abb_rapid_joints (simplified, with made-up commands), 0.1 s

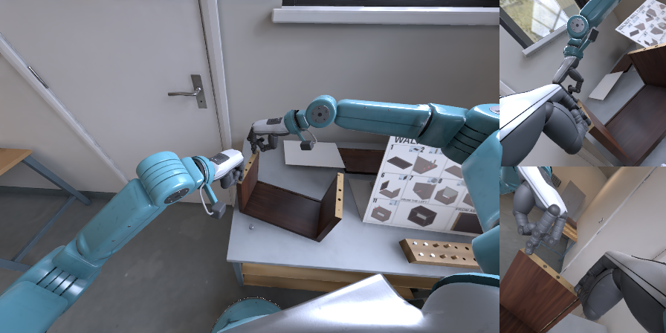R joints 92 57 -92 106 99 -31 -13, 530 -147 971, 12 28 -95, 57 77 29, 0, tips 21 44 80, 17 47 124, 6 43 74. L joints 53 15 -56 121 30 -75 31, 436 -73 969, 16 -27 -95, -65 69 -31, 0, tips 21 -44 80, 17 -48 124, 6 -44 74. Torso joints 279. Base. Head -16 48. Camera 151 -20 1333, 65 -19 -74, -27 -96 0
T_ROB_R: MoveAbsJ [92.3,57.4,-92.1,105.6,99.0,-30.7,-12.8], v10, fine, tool0;
T_ROB_R: g_MoveTo 0.0;
T_ROB_R: Set_thumb [21.0,44.4,80.0];
T_ROB_R: Set_index [17.4,46.9,124.0];
T_ROB_R: Set_middle [6.1,43.4,74.3];
T_ROB_L: MoveAbsJ [53.0,14.9,-55.9,121.2,29.8,-75.2,31.2], v10, fine, tool0;
T_ROB_L: g_MoveTo 0.0;
T_ROB_L: Set_thumb [20.8,-44.3,80.4];
T_ROB_L: Set_index [17.2,-47.8,124.5];
T_ROB_L: Set_middle [6.3,-43.9,74.4];
Set_torso [279.1];
Set_base [0.0,0.0,0.0];
Set_head [-16.0,47.9];

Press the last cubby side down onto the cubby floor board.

T_ROB_R: MoveAbsJ [91.1,56.5,-94.0,103.9,99.3,-29.8,-14.4], v200, fine, tool0;
T_ROB_R: Set_thumb [21.0,44.5,79.8];
T_ROB_R: Set_index [16.3,50.0,125.0];
T_ROB_R: Set_middle [6.1,43.4,74.2];
T_ROB_L: MoveAbsJ [51.8,14.8,-57.4,119.0,29.1,-73.9,30.4], v150, fine, tool0;
T_ROB_L: Set_thumb [20.8,-44.3,80.5];
T_ROB_L: Set_index [16.9,-48.2,124.9];
T_ROB_L: Set_middle [6.6,-43.1,75.2];
Set_torso [277.3];
Set_base [-0.1,-0.1,0.0];
Set_head [-16.1,47.8];
